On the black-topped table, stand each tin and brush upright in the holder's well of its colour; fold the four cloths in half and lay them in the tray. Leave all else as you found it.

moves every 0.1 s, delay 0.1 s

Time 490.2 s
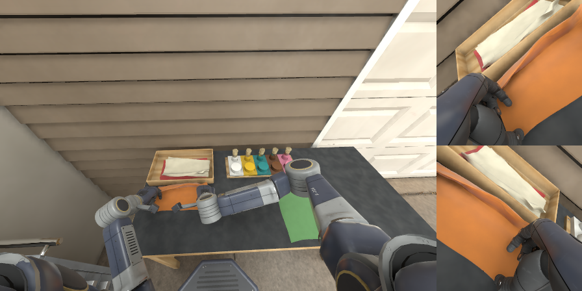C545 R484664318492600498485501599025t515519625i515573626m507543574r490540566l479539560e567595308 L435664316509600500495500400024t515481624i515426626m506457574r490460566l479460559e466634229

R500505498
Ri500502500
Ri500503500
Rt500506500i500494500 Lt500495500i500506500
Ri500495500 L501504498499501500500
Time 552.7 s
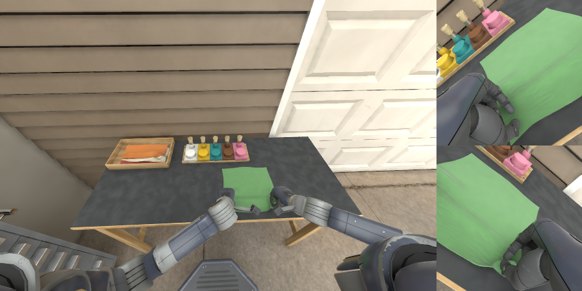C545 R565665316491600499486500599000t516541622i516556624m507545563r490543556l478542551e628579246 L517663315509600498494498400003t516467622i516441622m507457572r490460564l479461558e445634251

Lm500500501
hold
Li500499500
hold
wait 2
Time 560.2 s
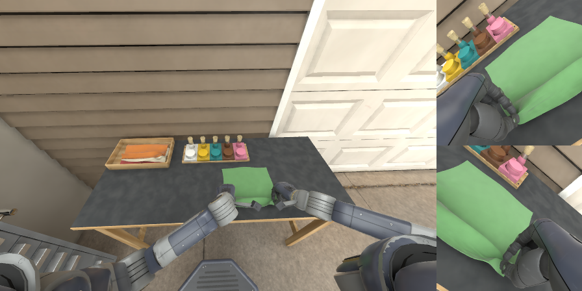C545 R566658318491600498486500599000t516541623i516556625m507545563r490543556l478542551e629573248 L517658316509600499494500400000t518458623i518444625m507455563r490457556l478459551e445634254

hold
hold
R499495501 L499495500
R499491503501500500500 L498491502501500500500
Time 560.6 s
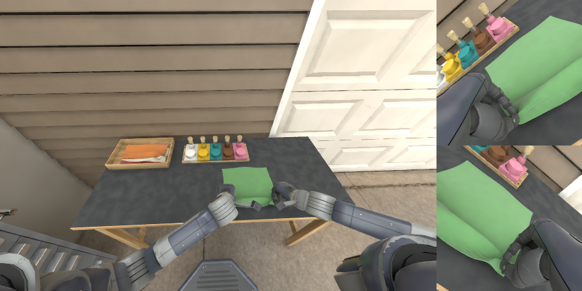C545 R566658318491600498486500599000t516541623i516556625m507545563r490543556l478542551e629573248 L517658316509600499494500400000t518458623i518444625m507455563r490457556l478459551e445634254

R499487505 L498488505
R499485506501500500500 L499486506501500500500
R499483507502500500500 L499483507501500500500
R498481508 L499480508502500500500
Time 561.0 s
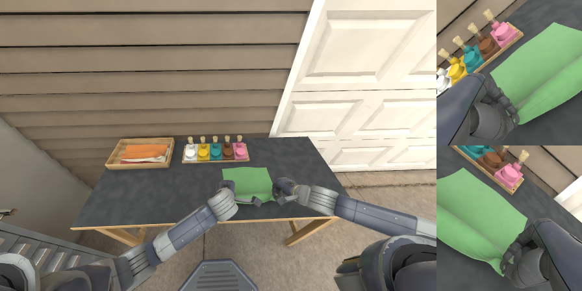C545 R566653321491600500486499599000t516541623i516556625m507545563r490543556l478542551e630569250 L516653319509600501494501400000t518458623i518444625m507455563r490457556l478459551e445633258

R499478510502499500500e501478509 L498478508502500500500
R498475511502499500500e499475510 L498476509502500500500e501498510
R497473511502500500500e498475509 L498473510502500500500e501491522
R497472511503500501500e498475508 L497471510502500500500e499489527
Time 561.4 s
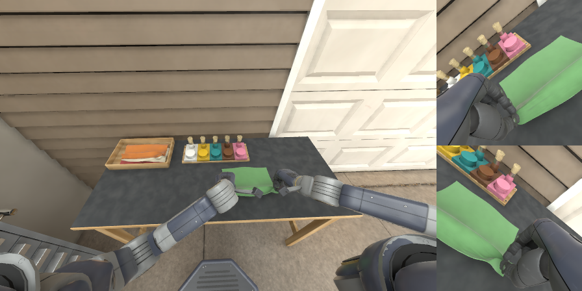C545 R565643326491600502485496599000t516541623i516556625m507545563r490543556l478542551e630560253 L516643323509600504494504400000t518458623i518444625m507455563r490457556l478459551e446631264

R497471510503500501500 L495471510502500500500
R495470509503500500500 L495471509503500500500
R494470508503500500500 L496470508503500500500
R495470508 L496470508502500499500
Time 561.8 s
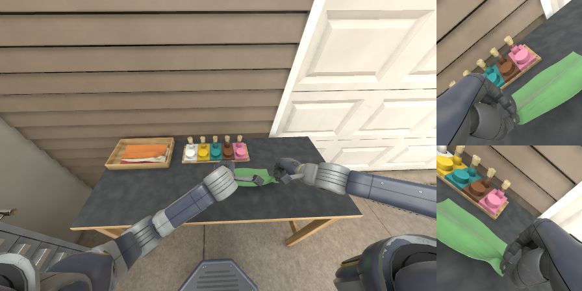C545 R564630331491599507485492599000t516541623i516556625m507545563r490543556l478542551e628549256 L514630328509599508494508401000t518458623i518444625m507455563r490457556l478459551e447626274

R495470509502500500500e497483500 L495470509502500499500
R494470509503500501500e500498496 L494471509503500500500
R493471508503500501500e501502497 L492471508503500500500
R490472507503500500500e501503501 L490472507503500500500
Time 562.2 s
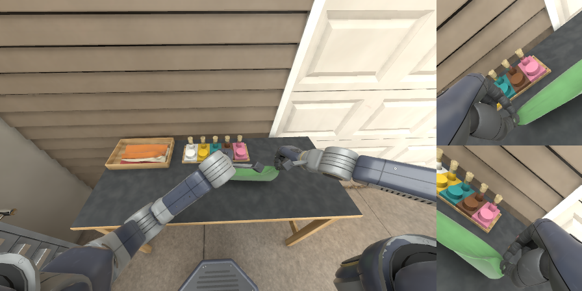C545 R562617335490599510485488598000t516541623i516556625m507545563r490543556l478542551e627543255 L513617332509599511494512401000t518458623i518444625m507455563r490457556l478459551e448621282

R483475505503500500500e500506508 L483475505502500500500
R477479503e498505516 L477478503502500500500
R474481502501500500500e498511521 L474481502i502517493
R473483501502500500500e496512524 L473483501501500500500
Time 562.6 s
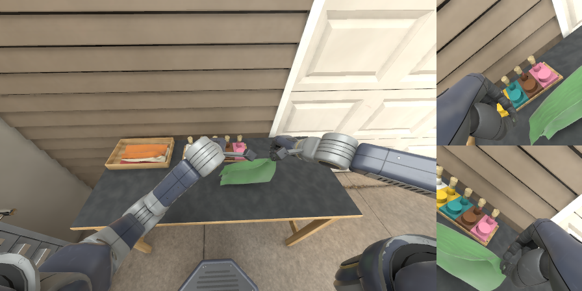C545 R554607338489599513485485598000t516541623i516556625m507545563r490543556l478542551e627544259 L505607335509599514494515401000t516456622i518447624m507455563r490457556l478459551e447617287

R473485500e493504526 L473485500502500500500t499504502i498498501m499501512r500503510l501502509
R482491499e494498518 L482492499t499502502i498500501
L493498499t499501502i498501501
Lt499498501i500503501
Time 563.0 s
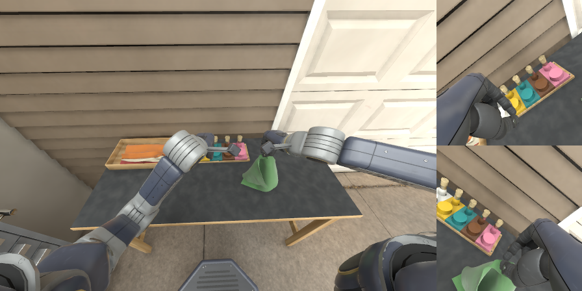C545 R546602338489598515485484598000t516541623i516556625m507545563r490543556l478542551e625546268 L496602335509598516494517402000t516459624i517445625m506457573r490460565l479461559e442616287

Lt499499500i500504500
Lt501490496i502510496m500500498r500499499l500500499
R499499499 Lt502483493i503517493m500500497r500500497l500500497
Lt501487496i502511496r500500497l501500497
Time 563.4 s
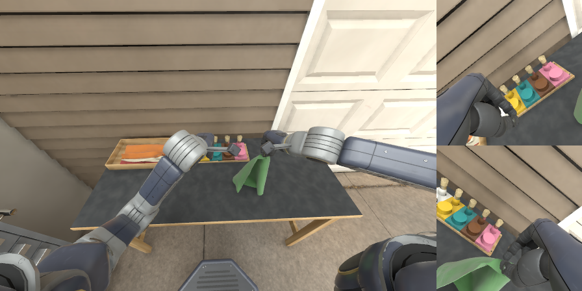C545 R546602338489598515485484598000t516541623i516556625m507545563r490543556l478542551e625546268 L496602335509598516494517402000t515458624i517448626m506456573r490460565l479461559e442616287

Lt500495499i500505499m500500497r500500497
Li501504499m501500497r500500497l500500498
Lt501496498m501500497l500500498
Lt501497499i501503499m500500498r500499499l500499499
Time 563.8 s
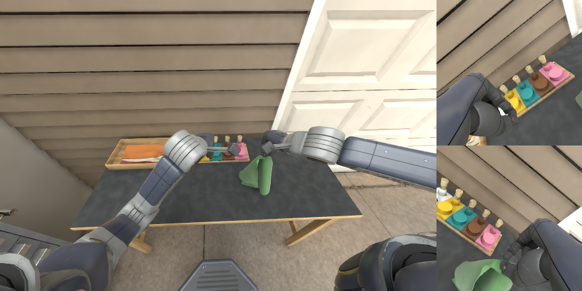C545 R546602338489598515485484598000t516541623i516556625m507545563r490543556l478542551e625546268 L496602335509598516494517402000t514458625i517447626m506456569r490460561l479461556e442616287

Lt500497498m499500500r500499501
Lm500500502r500499502l500500502
Lt500498499i500499500m500500503r500500503
Lt500497499i500500499m500500503l500501502
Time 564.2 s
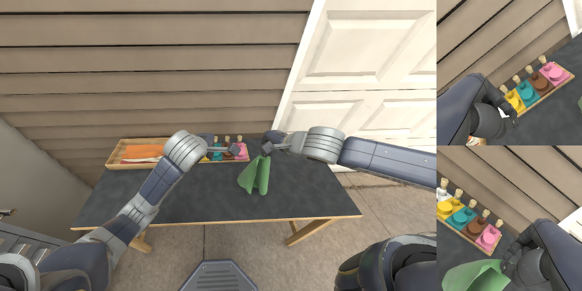C545 R546602338489598515485484598000t516541623i516556625m507545563r490543556l478542551e625546268 L496602335509598516494517402000t515460624i517449625m506456570r490459562l479460556e442616287

Lt500496499
Lr500500501l500500501
Lt500497499i500499500m500500501
Li500498500r500500501l500500501
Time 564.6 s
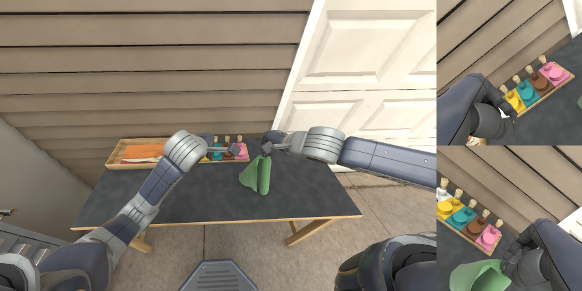C545 R546602338489598515485484598000t516541623i516556625m507545563r490543556l478542551e625546268 L496602335509598516494517402000t514461625i517450625m506456572r490460564l478461558e442616287

Lm500500501
Li500499500
hold
hold
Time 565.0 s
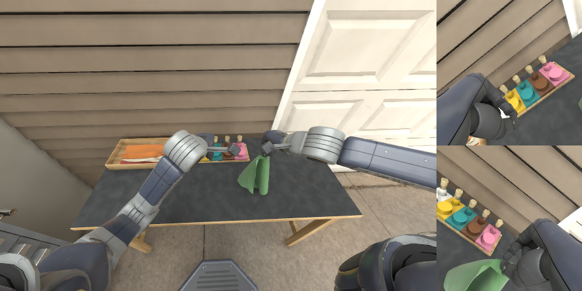C545 R546602338489598515485484598000t516541623i516556625m507545563r490543556l478542551e625546268 L496602335509598516494517402000t514461625i517450625m506456573r490460565l478461559e442616287

hold
hold
hold
hold
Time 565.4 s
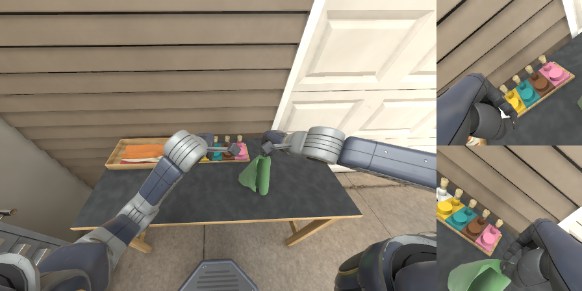C545 R546602338489598515485484598000t516541623i516556625m507545563r490543556l478542551e625546268 L496602335509598516494517402000t514461625i517450625m506456573r490460565l478461559e442616287

hold
Li500498500
hold
hold
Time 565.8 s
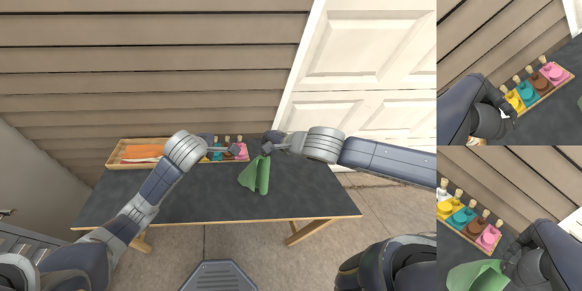C545 R546602338489598515485484598000t516541623i516556625m507545563r490543556l478542551e625546268 L496602335509598516494517402000t514461625i518450625m506456573r490460565l478461559e442616287

hold
hold
hold
hold
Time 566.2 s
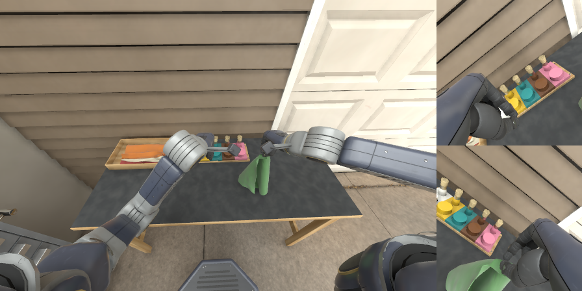C545 R546602338489598515485484598000t516541623i516556625m507545563r490543556l478542551e625546268 L496602335509598516494517402000t514461625i518450625m506456573r490460565l478461559e442616287

hold
hold
hold
hold
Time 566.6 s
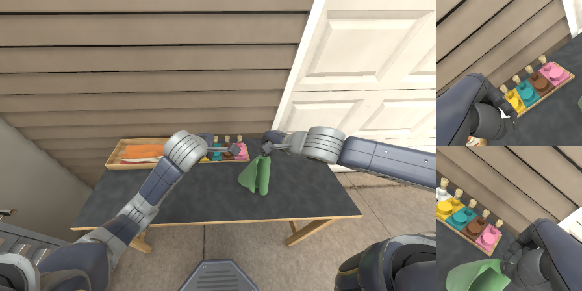C545 R546602338489598515485484598000t516541623i516556625m507545563r490543556l478542551e625546268 L496602335509598516494517402000t514461625i518450625m506456573r490460565l478461559e442616287

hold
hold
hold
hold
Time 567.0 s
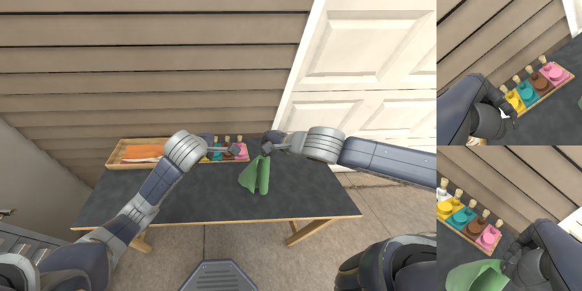C545 R546602338489598515485484598000t516541623i516556625m507545563r490543556l478542551e625546268 L496602335509598516494517402000t514461625i518450625m506456573r490460565l478461559e442616287

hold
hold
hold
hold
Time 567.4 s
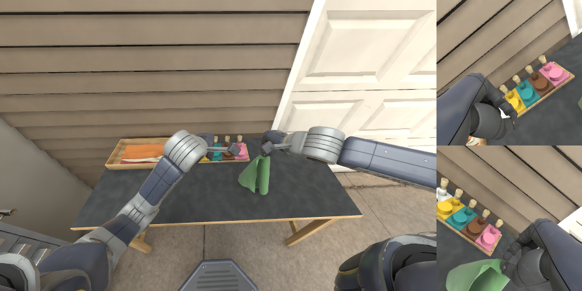C545 R546602338489598515485484598000t516541623i516556625m507545563r490543556l478542551e625546268 L496602335509598516494517402000t514461625i518450625m506456573r490460565l478461559e442616287

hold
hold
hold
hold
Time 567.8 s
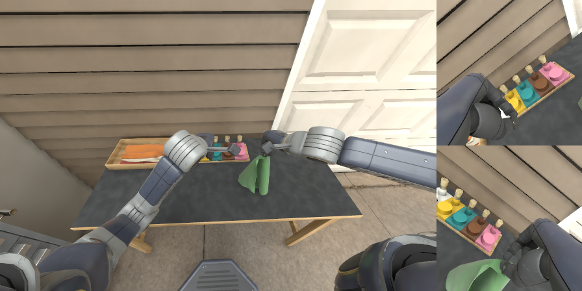C545 R546602338489598515485484598000t516541623i516556625m507545563r490543556l478542551e625546268 L496602335509598516494517402000t514461625i518450625m506456573r490460565l478461559e442616287

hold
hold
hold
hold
